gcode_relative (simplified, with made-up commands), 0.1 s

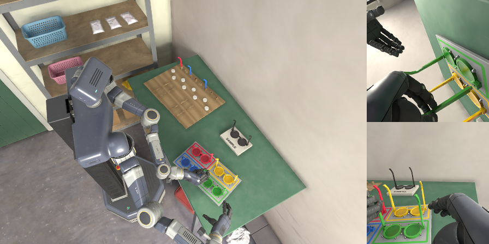R 412 -558 117, 8 75 -66, 96 12 24, 96, tips 15 -12 123, 21 106 124, 4 106 125, -13 107 122, -28 104 102. L 451 -364 112, 93 26 -25, -25 96 8, 2, tips 15 -36 124, 23 -55 125, 7 -52 126, -10 -41 63, -22 -39 57. Base. Camera 176 -744 1274, 20 52 -83, 93 -36 0

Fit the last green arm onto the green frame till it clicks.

T2 G91 G1 X-0.9 Y-0.1 Z-1.4 A0.0 B0.0 C0.0 S0.0
